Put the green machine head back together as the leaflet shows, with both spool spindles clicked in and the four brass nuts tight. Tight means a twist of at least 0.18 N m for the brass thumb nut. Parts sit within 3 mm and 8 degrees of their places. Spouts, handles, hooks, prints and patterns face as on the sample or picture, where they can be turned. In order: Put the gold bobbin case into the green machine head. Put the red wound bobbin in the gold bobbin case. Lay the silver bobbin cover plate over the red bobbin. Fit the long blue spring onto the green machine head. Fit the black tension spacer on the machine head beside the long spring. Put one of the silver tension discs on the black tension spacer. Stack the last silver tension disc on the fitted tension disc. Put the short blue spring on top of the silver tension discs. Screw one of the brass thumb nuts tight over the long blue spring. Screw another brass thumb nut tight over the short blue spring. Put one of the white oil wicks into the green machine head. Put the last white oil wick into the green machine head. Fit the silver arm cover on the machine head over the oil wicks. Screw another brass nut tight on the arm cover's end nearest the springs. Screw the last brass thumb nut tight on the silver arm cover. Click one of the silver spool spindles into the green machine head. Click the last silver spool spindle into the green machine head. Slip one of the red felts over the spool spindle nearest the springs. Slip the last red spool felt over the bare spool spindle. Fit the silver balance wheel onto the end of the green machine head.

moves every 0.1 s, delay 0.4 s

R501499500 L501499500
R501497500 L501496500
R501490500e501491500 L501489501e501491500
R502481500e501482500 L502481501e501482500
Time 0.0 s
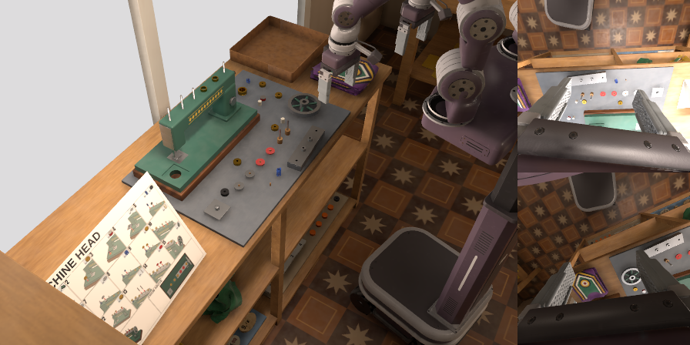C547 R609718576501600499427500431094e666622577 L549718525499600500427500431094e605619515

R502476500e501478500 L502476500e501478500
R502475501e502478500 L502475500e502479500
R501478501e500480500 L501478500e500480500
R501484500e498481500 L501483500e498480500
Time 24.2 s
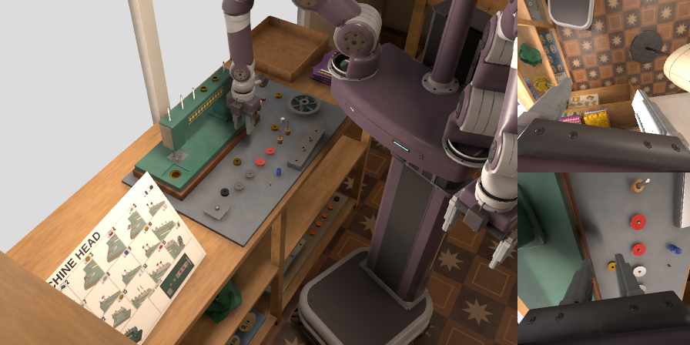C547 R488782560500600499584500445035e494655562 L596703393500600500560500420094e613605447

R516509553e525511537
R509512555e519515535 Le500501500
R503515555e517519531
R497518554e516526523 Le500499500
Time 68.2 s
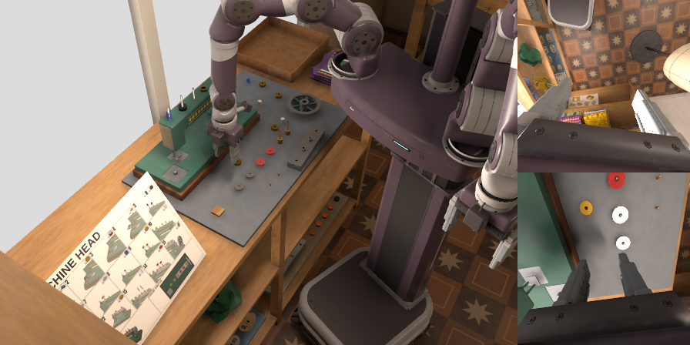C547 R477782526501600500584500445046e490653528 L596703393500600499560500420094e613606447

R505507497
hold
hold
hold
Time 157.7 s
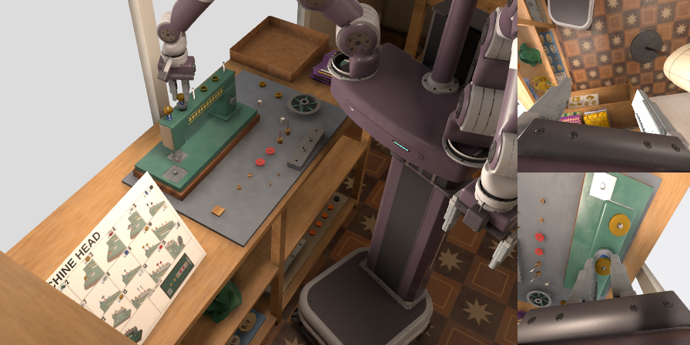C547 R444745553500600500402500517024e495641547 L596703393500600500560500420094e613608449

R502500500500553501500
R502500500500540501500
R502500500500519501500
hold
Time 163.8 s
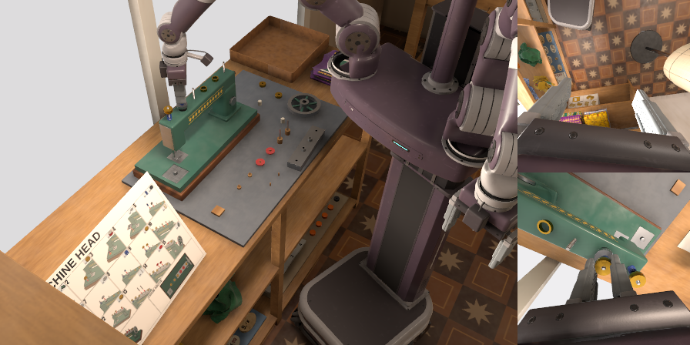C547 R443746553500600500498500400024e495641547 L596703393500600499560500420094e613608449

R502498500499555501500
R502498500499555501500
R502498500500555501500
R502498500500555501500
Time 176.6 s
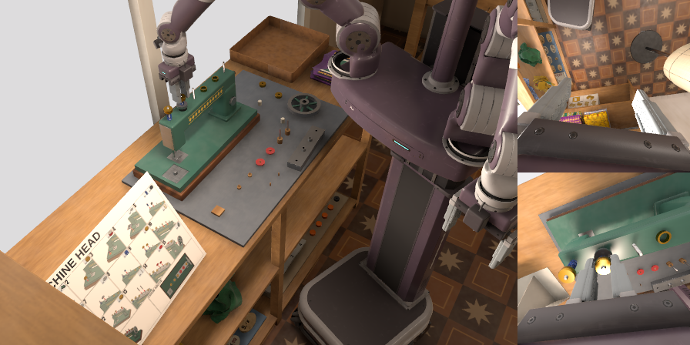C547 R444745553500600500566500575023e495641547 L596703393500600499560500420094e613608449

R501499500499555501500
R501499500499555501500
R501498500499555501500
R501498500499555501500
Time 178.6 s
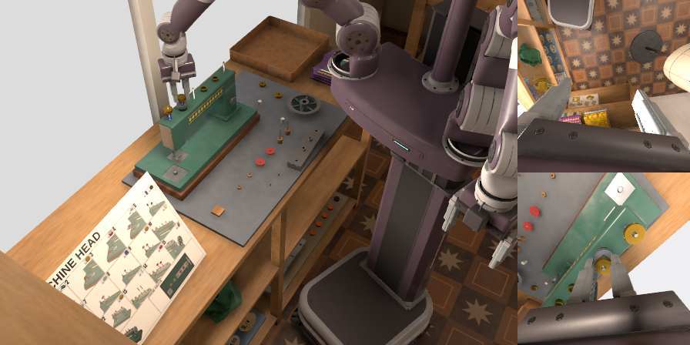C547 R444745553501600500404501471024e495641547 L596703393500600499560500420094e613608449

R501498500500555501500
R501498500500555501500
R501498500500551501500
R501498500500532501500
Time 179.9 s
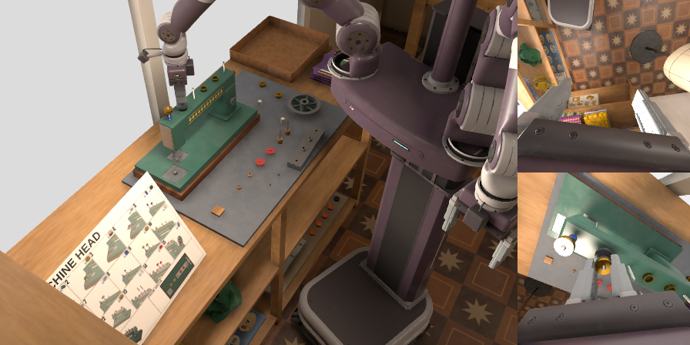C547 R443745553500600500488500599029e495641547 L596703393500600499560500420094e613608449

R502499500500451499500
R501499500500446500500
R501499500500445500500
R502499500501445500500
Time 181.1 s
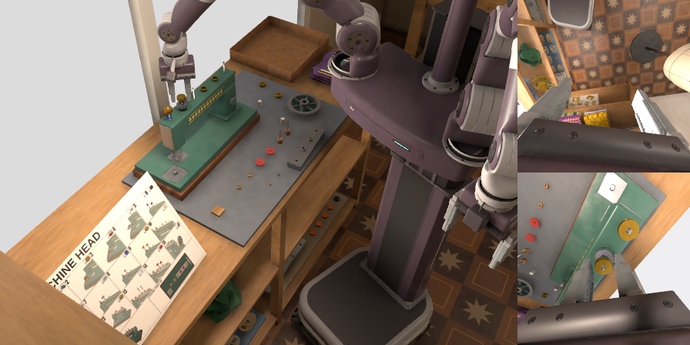C547 R443745553500600500403499475034e495641547 L596703393500600499560500420094e613608449

R502499500501446500500
R502499500500445500500
R501499500500445499500
R501499500501445500500
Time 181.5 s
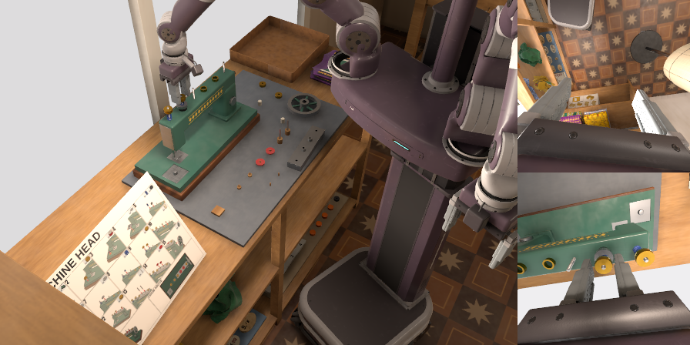C547 R444745553500600500454500411034e495641547 L596703393500600499560500420094e613608449

R501499500501445500500
R501499500501445500500
R501499500501445500500
R502499500500445500500
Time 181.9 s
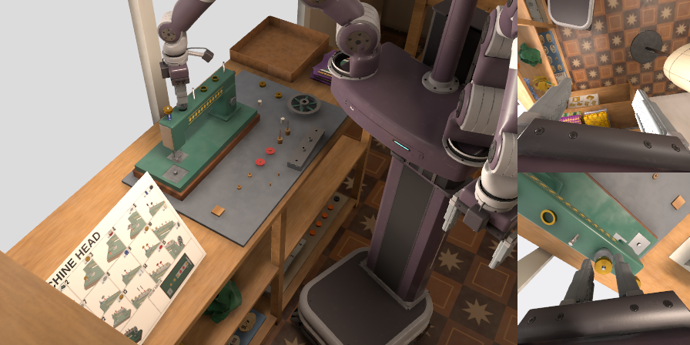C547 R444745553500600499535499406034e495641547 L596703393500600499560500420094e613608449

R502498500500446500500
R501498501501446500500
R501499500501445500500
R501499500501445500500
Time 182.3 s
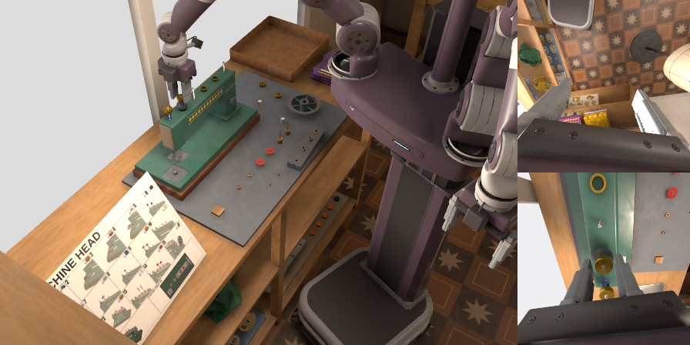C547 R443745553500600500593500464034e495641547 L596703393500600499560500420094e613608449

R502499500500458500500
R502499500500480500500
hold
hold
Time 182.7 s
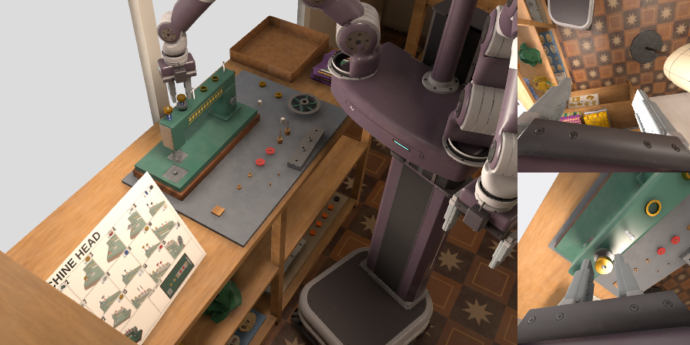C547 R444745553500600500590500545034e495641547 L596703393500600499560500420094e613608449

R501499500500500500477
hold
hold
hold
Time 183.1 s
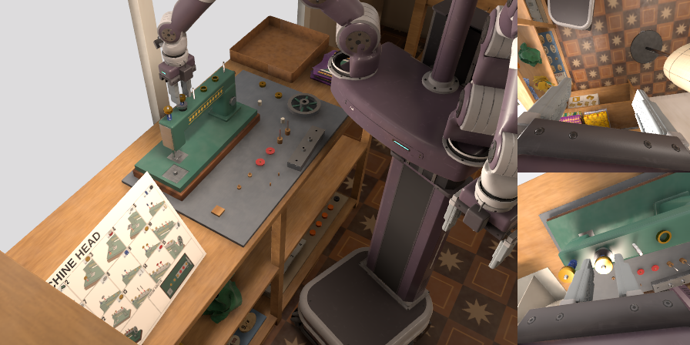C547 R444745553500600500566500575034e495641547 L596703393500600499560500420094e613608449

R501499500500513500495
R501499500500534500500
R501499500499548501500
R501499500499553501500
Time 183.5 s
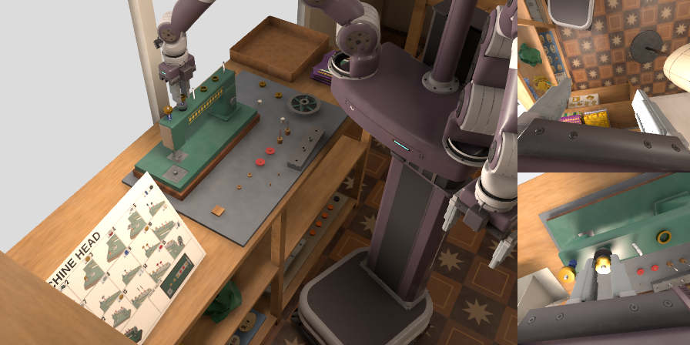C547 R444745553500600500566500575023e495641547 L596703393500600499560500420094e613608449

R501499500500553501500
R501499500500553501500
R501499500499553501500
R501498500499553501500
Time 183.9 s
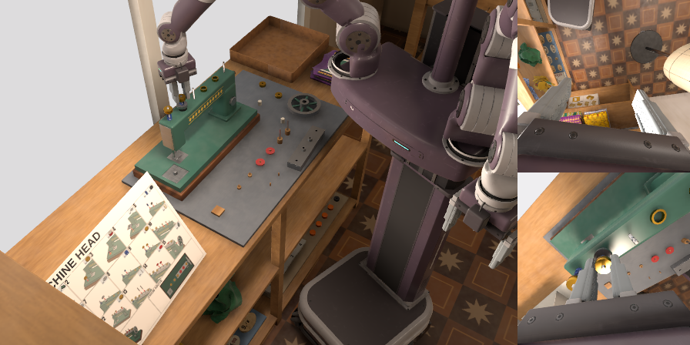C547 R444745553500600500592500540024e495641547 L596703393500600499560500420094e613608449

R502498500499553500500
R502498500499553500500
R502498500499553500500
R502498500499553501500
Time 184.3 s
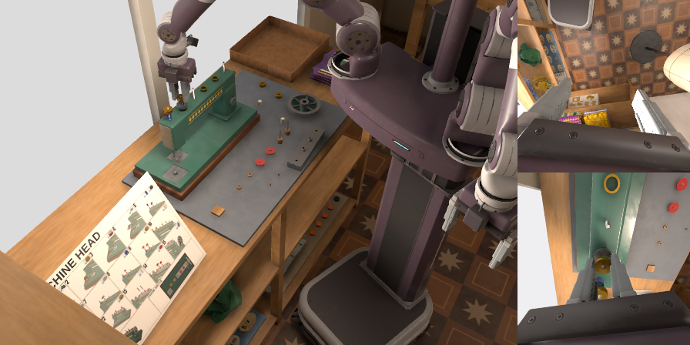C547 R444745553500600500592500461024e495641547 L596703393500600499560500420094e613608449

R502498500499553501500
R502498500499553500500
R502498500499553500500
R502498500499553501500
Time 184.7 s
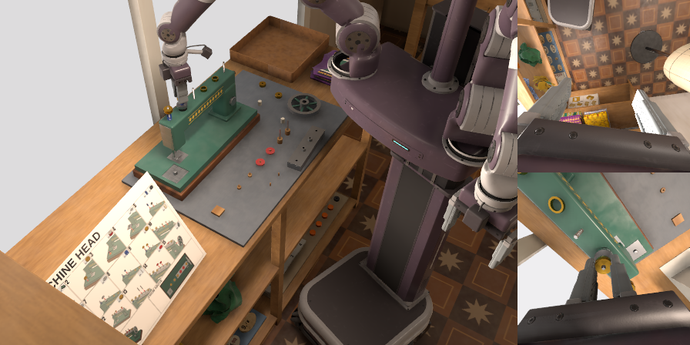C547 R443745553500600500545500410024e495641547 L596703393500600499560500420094e613608449

R502498500499553501500
R502498500499553501500
R502498500499553501500
R502498499499553501500
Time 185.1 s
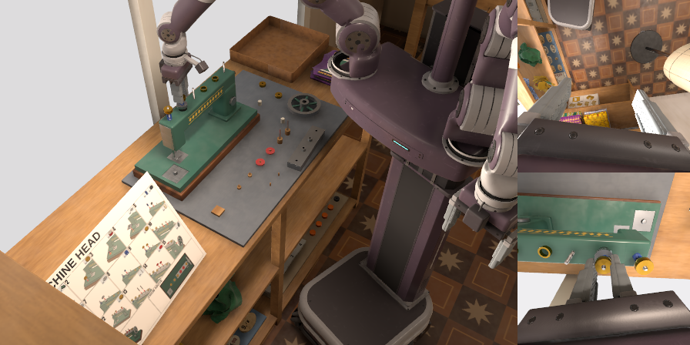C547 R443745553500600500466500406024e495641547 L596703393500600499560500420094e613608449

R501498499499553501500
R501498499499553501500
R501498500500553501500
R501498500500553501500
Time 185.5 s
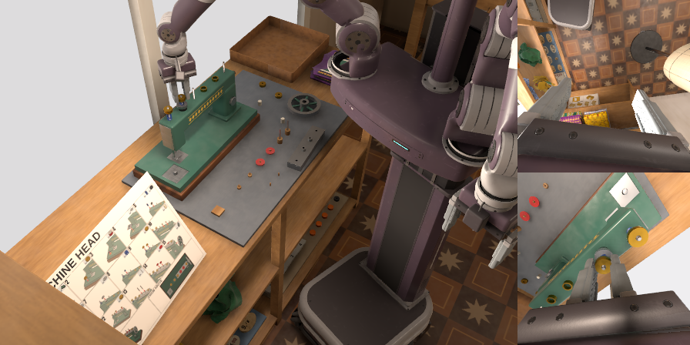C547 R444745553500600500405500469024e495641547 L596703393500600499560500420094e613608449

R501498500500541501500
R501498500500520501500
hold
hold
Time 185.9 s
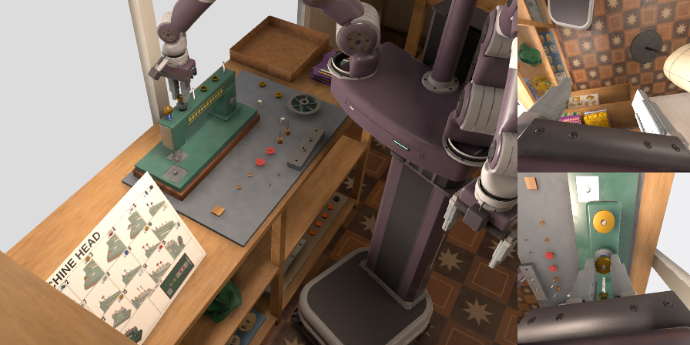C547 R444745553500600500412500548024e495642547 L596703393500600499560500420094e613608449

R501498500500508500500
R501498500500515500500
R501498500500511501500
hold
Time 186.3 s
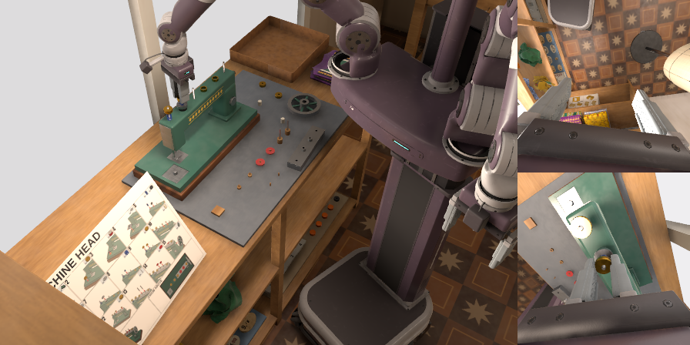C547 R444745553500600500436500577024e495642547 L596703393500600499560500420094e613608449

R501498500500502500500
hold
hold
R501498500500500501512
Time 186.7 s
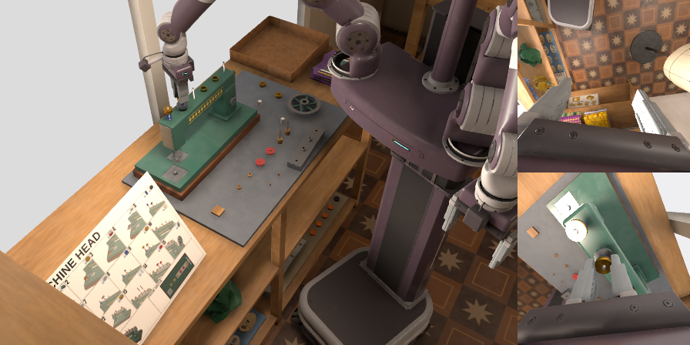C547 R444745553500600500446500584024e495642547 L596703393500600499560500420094e613608449

R501497500
R502494500500500500500
R502490500
R502485500500498500500
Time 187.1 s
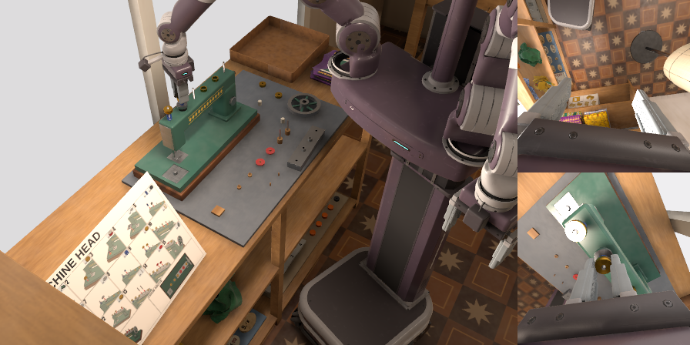C547 R444745553500600500447500585024e495642547 L596703393500600499560500420094e613608449

R502483500500496500500
R502488500500495500500
R501494500500495500500
hold
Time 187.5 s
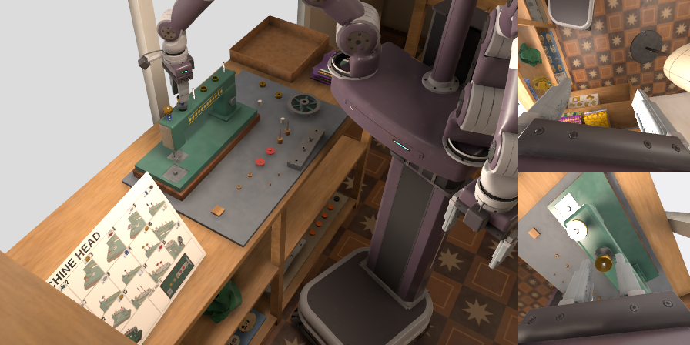C547 R443744553500600500446500584036e496640547 L596703393500600499560500420094e613608449

R501500500500499500500
hold
hold
hold
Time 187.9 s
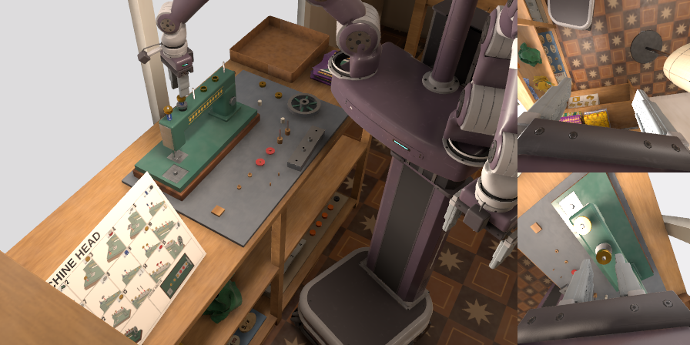C547 R444738553500600500441500581036e498637546 L596703393500600499560500420094e613608449

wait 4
B496499500
B485495500
R503499502 B471489500
B459485499
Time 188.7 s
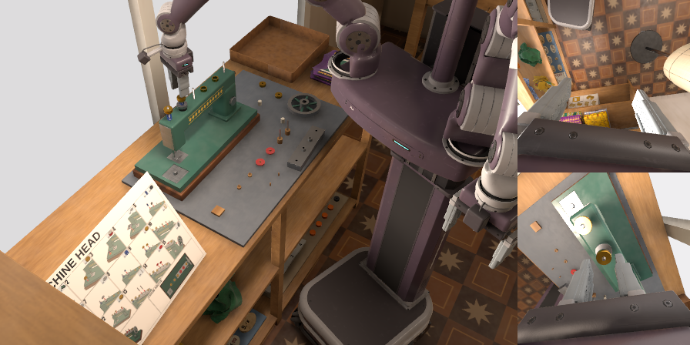C547 R444739553500600500440500580036e498637546 L596703393500600499560500420094e613608449

B452483499
B450482499
B455484499
B466488500
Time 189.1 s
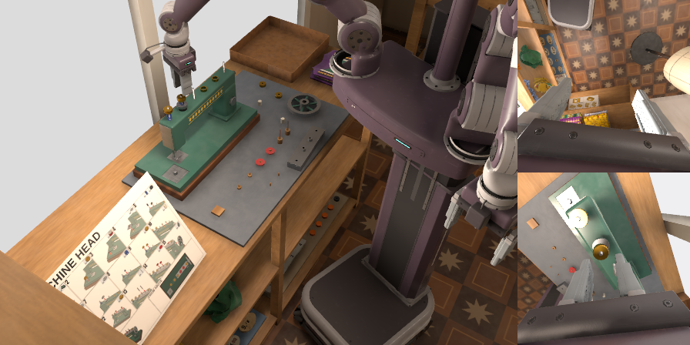C547 R447739557500600501440499580036e502637552 L599704397500600500560500420094e617608455

B481493500
hold
hold
hold
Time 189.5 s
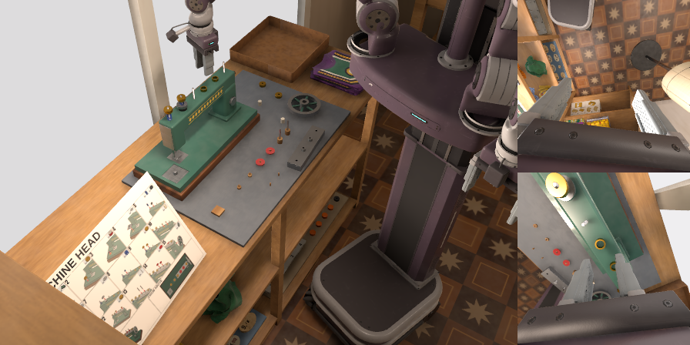C547 R461738580499600499440500580036e514637571 L613702419500600499560499420094e629608473

hold
hold
hold
hold
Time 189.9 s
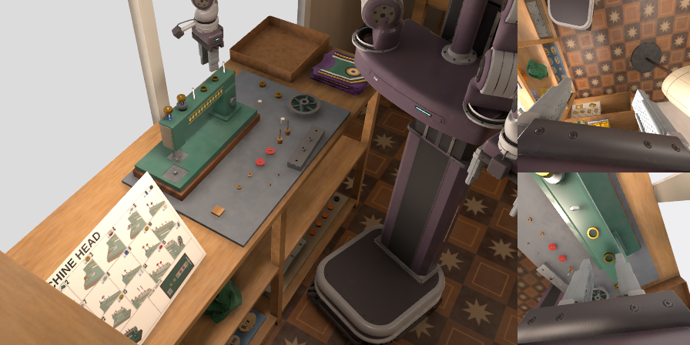C547 R463739582500600500440500580036e517638575 L614703421500600500560500420094e632609476

hold
hold
hold
R504501500500498500500 Le501505503
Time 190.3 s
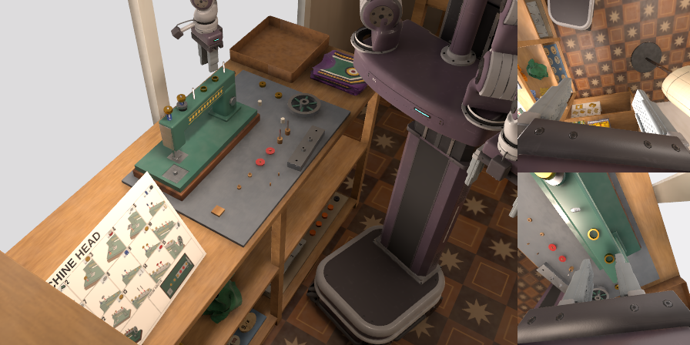C547 R463739583500600500440500580036e517637575 L615703422500600499560500420094e632608477

R509503501500496500500
R515505501500492500500
R519508500500488500492
R524514499500484500500
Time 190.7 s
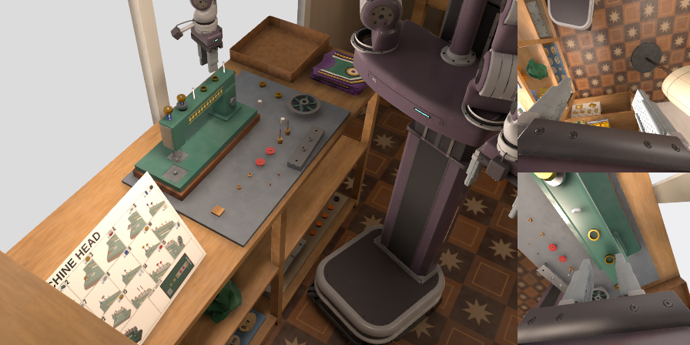C547 R462739582500600500440500580036e517637575 L614703421500600500560500420094e632608477

R527515499500482500500
R529515500500482500500
R529515500500482500500
R529515500500481500500
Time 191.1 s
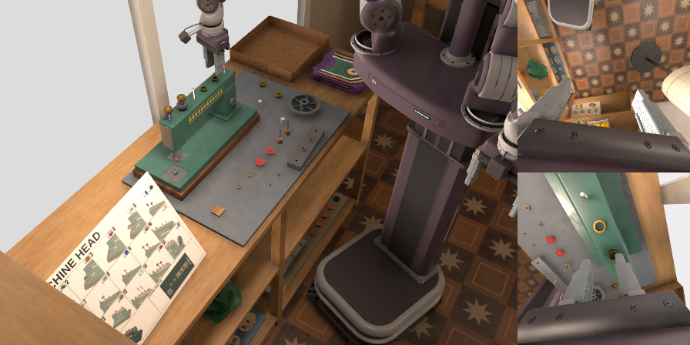C547 R467741582500600500433500574036e519637575 L614703421500600499560499420094e632610478

R529516499500481499500
R528517500500482499500
R526517501500482500500
R525517502500482500500
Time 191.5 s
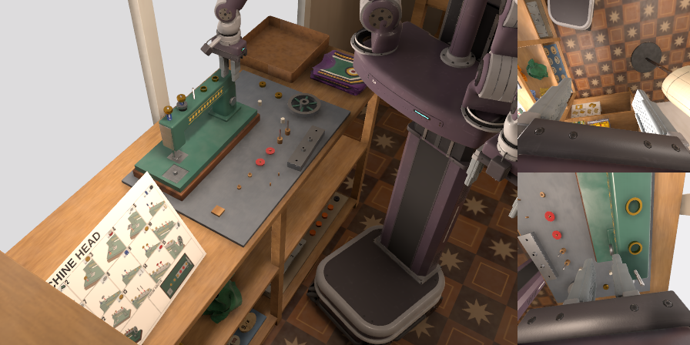C547 R480749582499600500414499551028e522636576 L614703421500600499560500420094e632610478

R525518503501481500500
R524520504501481500500
R522521505500482500500
R521522506500482499500
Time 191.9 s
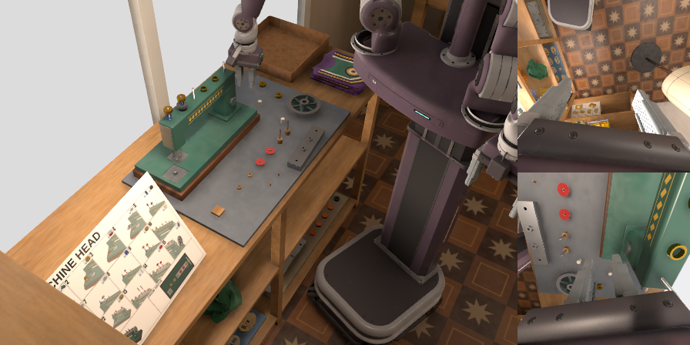C547 R492757582500600500403500524028e523637577 L614703421500600499560500420094e632610478

R519522507500482500500
R518523508500481500500
R517524509500481500500e500522510 Le500499500
R516525509500482500500e498523511
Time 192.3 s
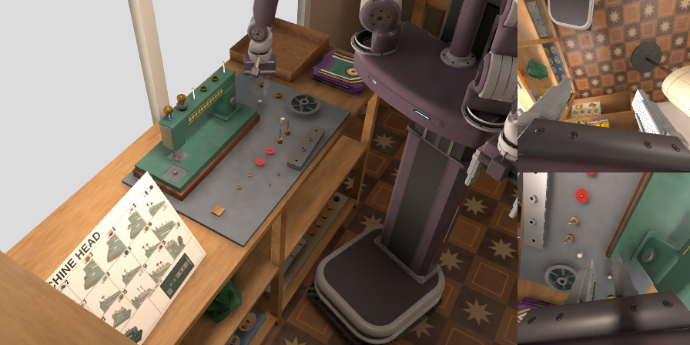C547 R502766583500600500400500496028e522641579 L615703421500600499560500420094e632610478

R517526509500482500500e490523515 Le500500501
R516526510500481500500e490524518
R515525510500482501500e497524515 Le500500500
R513522509501484501500
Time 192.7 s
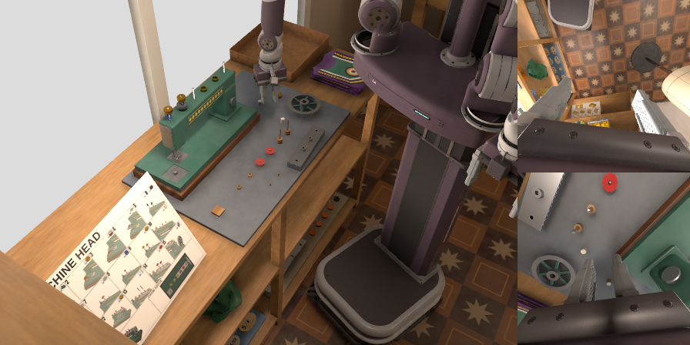C547 R510776587500600500405500468028e521650584 L614703421500600499560500420094e632610478

R512518507501486500500
R509512505500490500500
R506507503500495500500
R502502501501498500500
